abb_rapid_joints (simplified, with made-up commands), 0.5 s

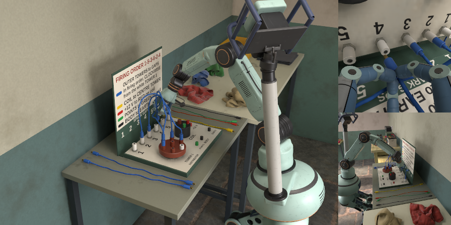R joints 19 26 91 45 50 -106, 570 -72 127, 34 40 -85, 42 74 52, 3, tips 0 -7 131, 11 4 134, -10 2 134. Torso joints 193. Base. Camera -289 1432 1048, 41 -78 -47, -88 -47 0
MoveAbsJ [19.3,26.1,90.8,45.1,50.0,-106.4], v10, fine, tool0;
g_MoveTo 2.7;
Set_thumb [0.0,-6.6,130.5];
Set_index [10.9,3.8,133.8];
Set_middle [-9.8,1.9,134.1];
Set_torso [193.3];
Set_base [0.0,0.0,0.0];

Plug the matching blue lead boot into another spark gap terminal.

MoveAbsJ [18.5,27.2,89.3,45.1,49.6,-105.5], v30, fine, tool0;
g_MoveTo 0.0;
Set_thumb [0.0,-0.3,126.2];
Set_index [-4.2,-2.4,121.8];
Set_middle [6.8,-4.1,121.1];
